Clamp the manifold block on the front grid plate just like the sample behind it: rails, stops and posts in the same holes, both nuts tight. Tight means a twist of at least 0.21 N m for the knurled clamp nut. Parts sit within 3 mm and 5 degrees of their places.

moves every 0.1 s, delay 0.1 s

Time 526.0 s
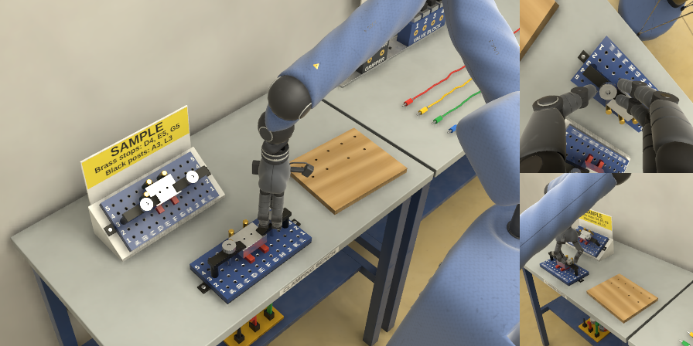C544 R508798525500600500495500400034t500471677i515528678m485528678e593668577

R499499498500450500500
R499498498500450501500e501489493
R499499498500450501500
R500499499500451500500e500489492
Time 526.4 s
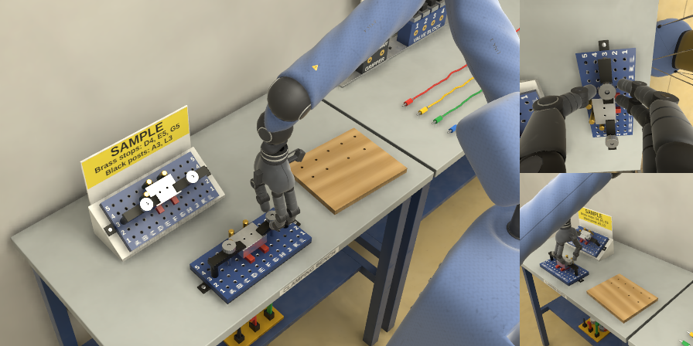C544 R508798524500600500564500423034t500471677i515528678m485528678e593663574

R500499498500451500500
R499498498501451501500
R499499497501450501500e499489492
R500499498500450500500
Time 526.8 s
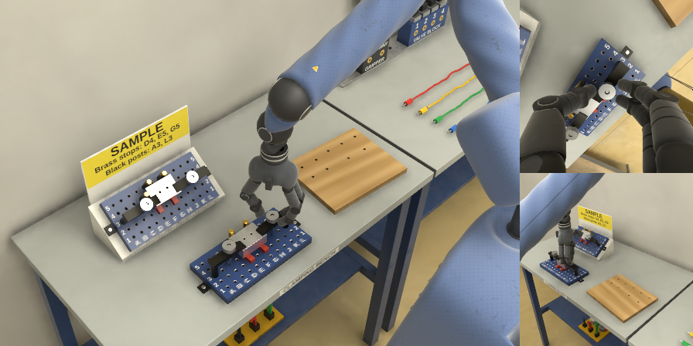C544 R508798524500600500599500485034t500471677i515528678m485528678e592658570

R500499498500450500500e499489491
R500499498500451500500
R501499498500451500500e499489490
R500498498500450501500
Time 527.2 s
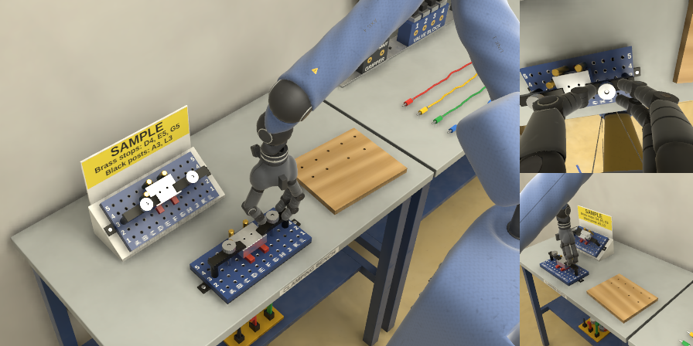C544 R508798524500600500583500556034t500471677i515528678m485528678e591653565

R501499498500451501500
R501499498500450500500e498489489
R500499499500450500500
R500498498500450500500
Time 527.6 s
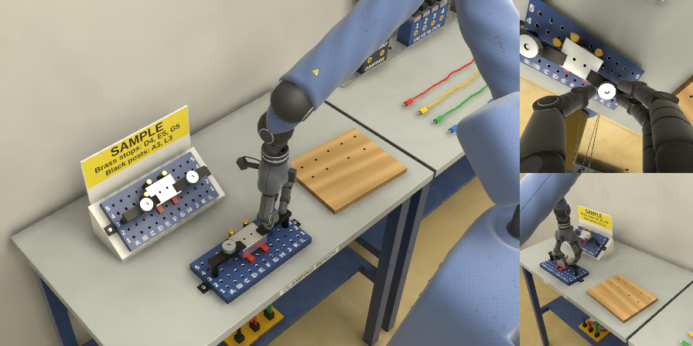C544 R508798524500600500524500597034t500471677i515528678m485528678e591648560

R501499499500451501500e499490489
R501500499500451501500
R501501499501453500500t500503500i500497500m500496500
R500501498501470500500t500505500i500496500m500495500
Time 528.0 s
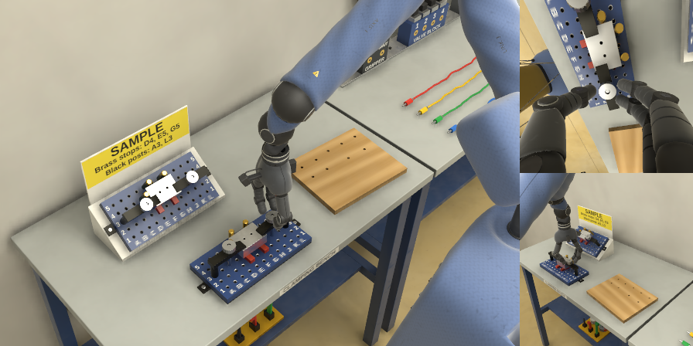C544 R509799524500600500453500588034t500471677i515528678m485528678e590643555

Rt500505500i500496500m500495500
R500499499t500505500i500496500m500495500
Rt500502500i500496500m500495500
Rt500500499i500496501m500499500
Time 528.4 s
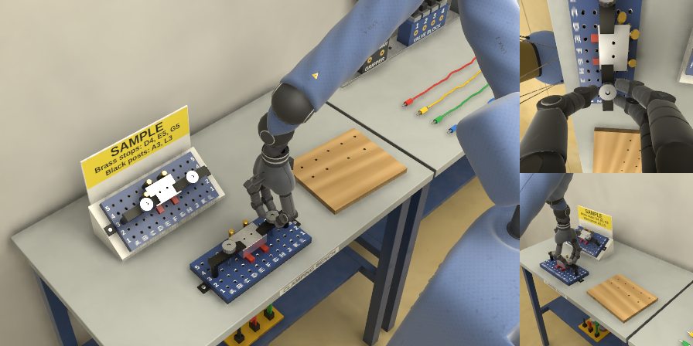C544 R509799524500600500438500579025t500476677i515523678m485523678e589642553

Rt500504499i500499500m500498499
R500499499500503500500t500510497i500495498m500493498
R500499499500519500500t500519493i500489495m500487495e501505506
R499499499500538500500t500525489i500483493m500481493
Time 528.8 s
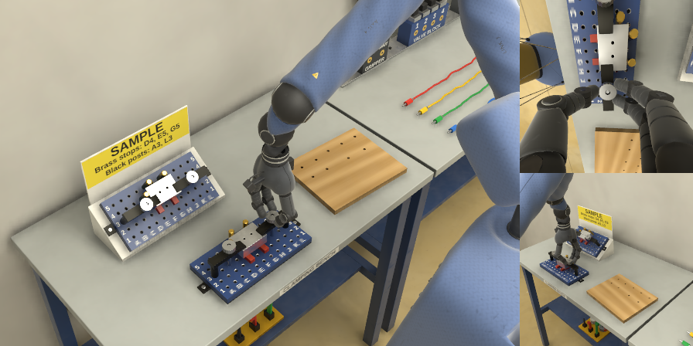C544 R509799524500600500442500582022t500477677i515522678m485521678e590642553

R499499499500549500500t500527487i500481492m500480491e502513514
R499498499500551500500t500528487i500480492m500479492
R499498499500551500500m500480492e502513514
R499498500500551500500
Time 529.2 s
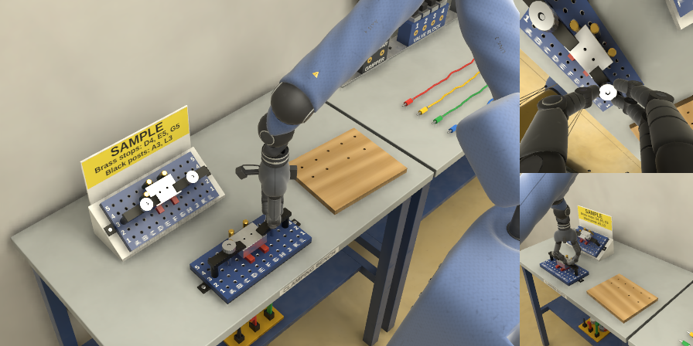C544 R508799523500600500508500600020t500478676i515521677m485520677e590646558

R499498500500551499500e501513513
R500498500500551499500
R500498500500551500500e502513513
R500498500500551500500
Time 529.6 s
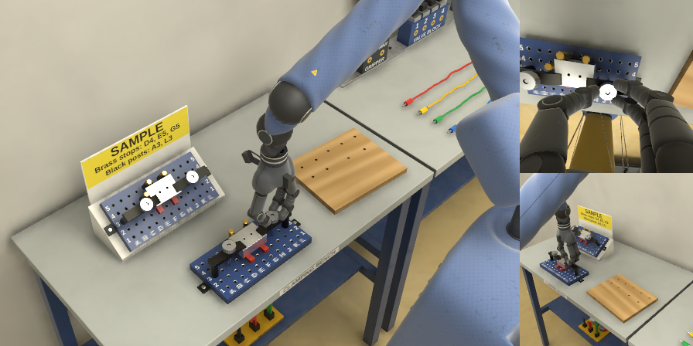C544 R508799524500600500574500567019t500478676i515520677m485519677e591652563

R501498500500551500500e501513512
R501498500500551499500
R501498500500551499500e501513510
R501498500500551499500
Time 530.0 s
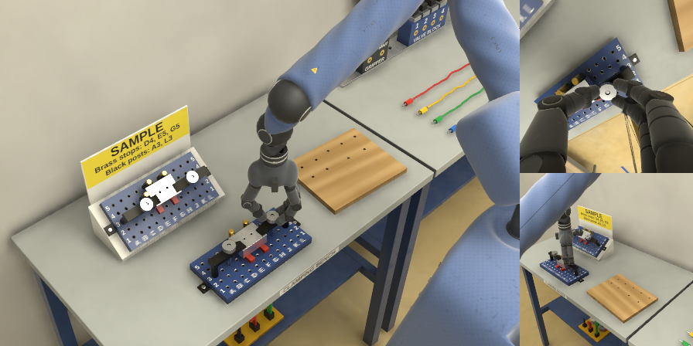C544 R507799524500600500600500498019t500478676i515520677m485519677e592657569

R502498500500550500500e501513509
R502498500500549500500
R502498499500548499500
R502498499500549499500e500512508
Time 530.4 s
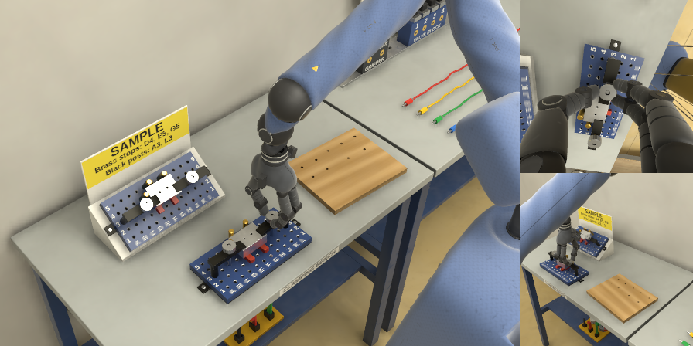C544 R508799524499600500573500432019t500478676i515520677m485520678e593662573

R502498499500549499500
R502498499500548499500
R502498499500548499500e501512508
R502498499500548499500
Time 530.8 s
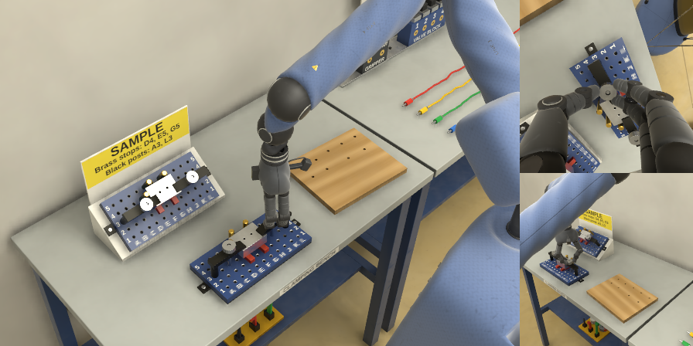C544 R508799525500600500510500400019t500478676i515520677m485520678e593667577

R502498498500548499500e500511507
R501498498500549500500
R501498498500549500500e500511506
R501498498500549499500t500525488i500482493m500480492
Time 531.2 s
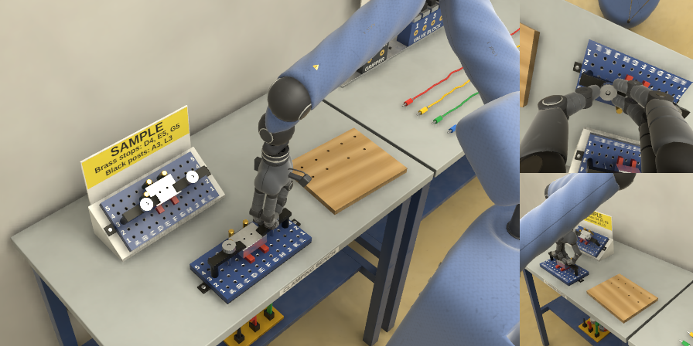C544 R509799524500600500443500418019t500479676i515520677m485521678e593672579

R500498499500549499500t500526488i500481493m500477491
R499498499500549500500i500481492m500476490e501512507
R499498500500543500500
R499498500500525500500
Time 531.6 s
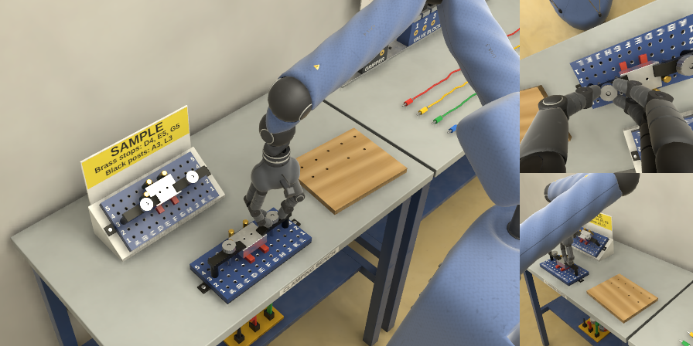C544 R509799524500600500403500474019t500479676i515520677m485522678e593676582

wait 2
Rt500523489i500484493m500477491
Rt500511496i500492497m500490497
Rt500499500i500500501m500501500
Rt500498500i500501500m500502500
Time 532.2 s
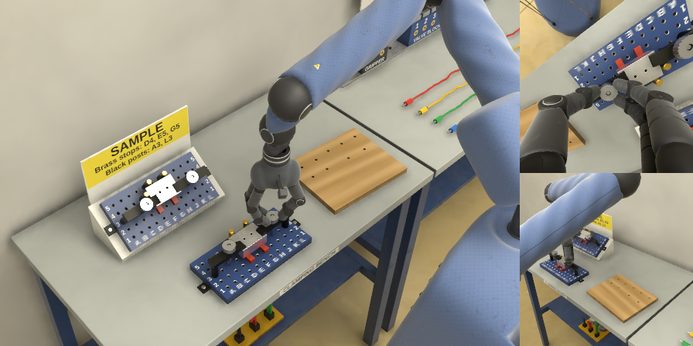C544 R509799524500600499401500488020t500479676i515520677m485522678e593678583

Rt500498500i500503500m500503500
Rt500497500i500503499m500504500
Rt500496500i500504500
Rt500496500i500504500
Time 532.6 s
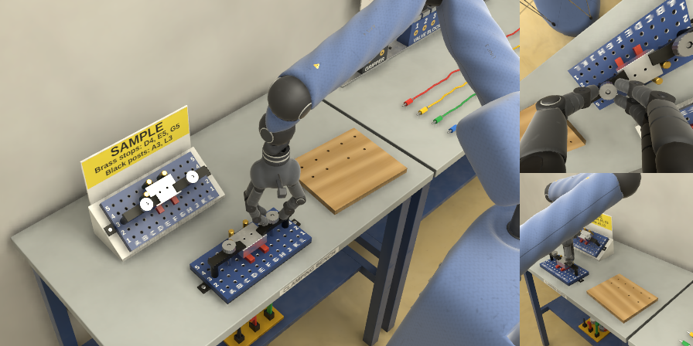C544 R509799524500600500401500488027t500475676i515524678m485525678e594678583

hold
hold
hold
R500490499
R500478499
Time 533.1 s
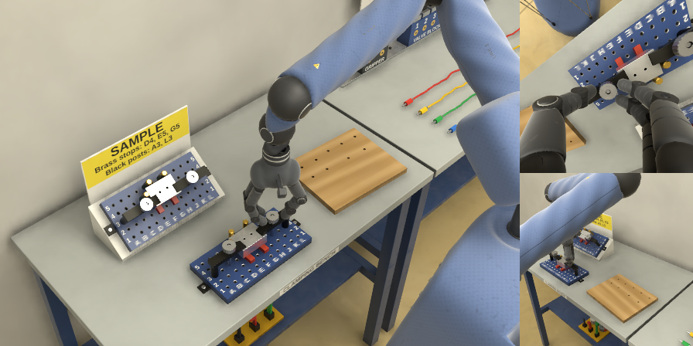C544 R509799524500600500401500488034t500472676i515528678m485528678e593678583

R501467498503496505500e517479496
R502462497506489511500e528474497
R502462497509484516500e535476499
R502465498511482517500e537481502
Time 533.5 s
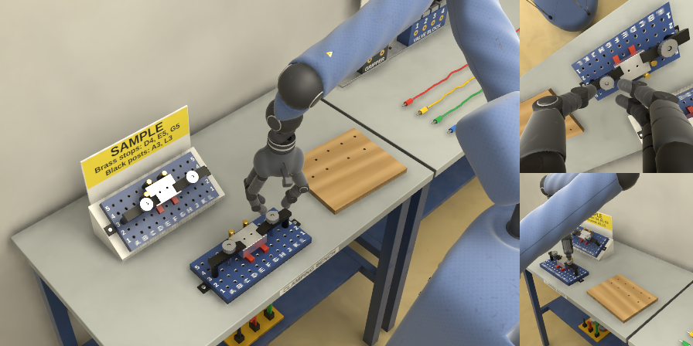C544 R509787524492600504402493481034t500472676i515528678m485528678e600669581

R502468498512482517500e534484501
R501469498512483515500e532485500
R501472498510487512500
R501477498508491509500
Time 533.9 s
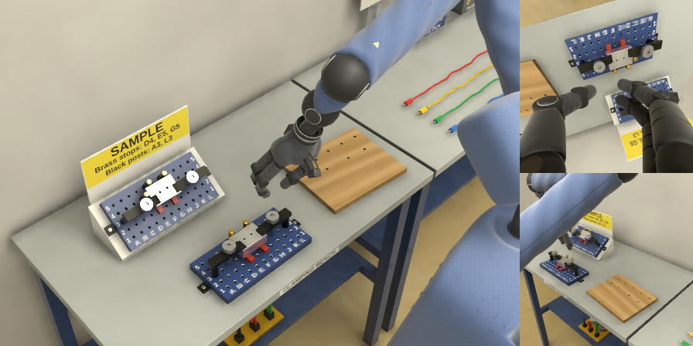C544 R509773524466593514415476454034t500471676i515528678m485528678e614661580

R500485499505495505500
hold
hold
hold
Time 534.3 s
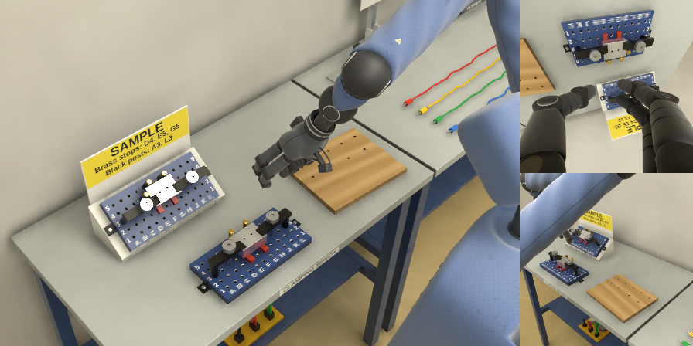C544 R509766524457588518421473444034t500471676i515528678m485528678e620658579

R500499498
hold
hold
hold
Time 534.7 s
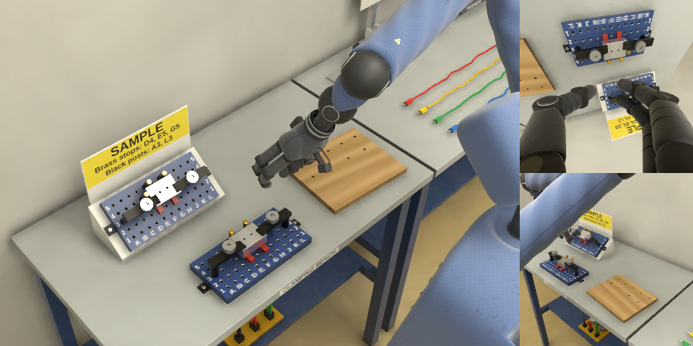C544 R509767524457588518421473444034t500471676i515528678m485528678e620658579

hold
hold
hold
hold
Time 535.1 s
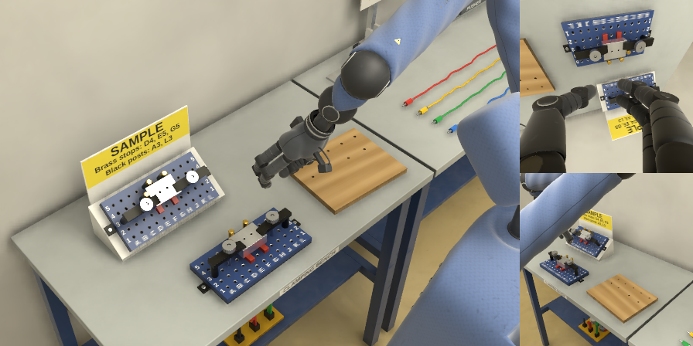C544 R509767524457588518421473445034t500471676i515528678m485528678e620658579

hold
hold
hold
hold
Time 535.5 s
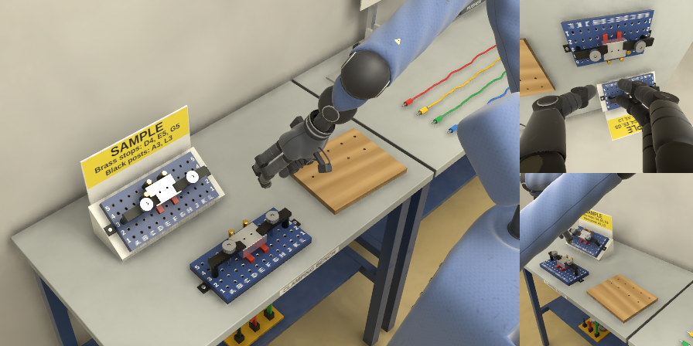C544 R509767524457588518421473445034t500471676i515528678m485528678e620658579

done
